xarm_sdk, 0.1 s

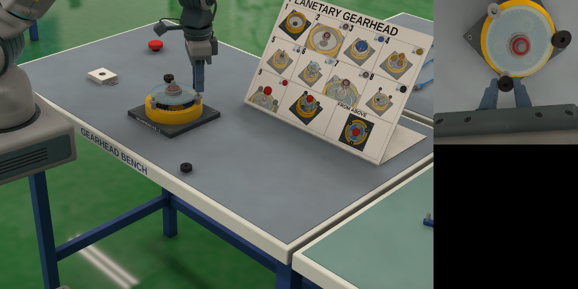R 513 -93 98, 1 0 -100, 45 89 0, 25. Base. Camera -394 -1373 843, 52 69 -50, 80 -60 1
arm.set_servo_cartesian([513.3, -92.8, 97.8, 179.7, 0.6, 153.1])
arm.set_gripper_position(190)
base.move(0.0, 0.0, 0.0)

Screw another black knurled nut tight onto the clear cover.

arm.set_servo_cartesian([513.3, -92.8, 87.7, 179.7, 0.5, 153.0])
arm.set_gripper_position(0)
